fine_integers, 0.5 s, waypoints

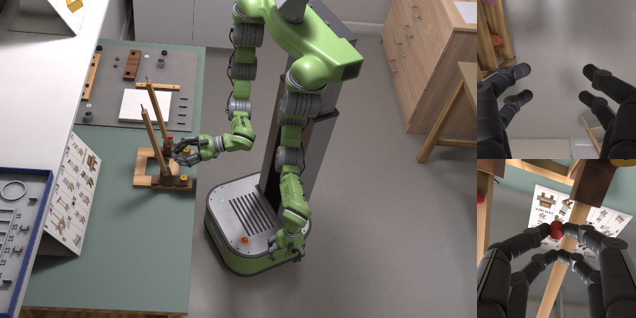R 471 57 143, 87 -36 -34, 27 92 -28, 10, tips 18 -13 146, 18 14 146, -18 6 146, -18 -5 146. L 241 504 -13, 0 0 -100, -88 47 0, 59, tips 19 38 146, 18 -38 146, -18 -38 146, -18 38 146. Base. Camera 945 1208 1579, -36 -55 -76, -89 44 10
47101,5693,14283,850,19417,-4604,1025,1832,-1253,14643,1842,1371,14599,-1842,620,14588,-1842,-469,14593,24090,50360,-1313,16180,-26883,20,5949,1876,3768,14645,1842,-3781,14639,-1842,-3829,14637,-1842,3761,14635,0,0,0

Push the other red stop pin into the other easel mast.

47035,8919,14092,3587,15761,-3292,0,1841,-88,14151,1842,-171,13939,-1842,-870,13856,-1842,1074,13786,24081,50360,-1317,16179,-26882,22,5994,1876,3790,14647,1842,-3859,14653,-1842,-3873,14653,-1842,3833,14648,4,-6,-2
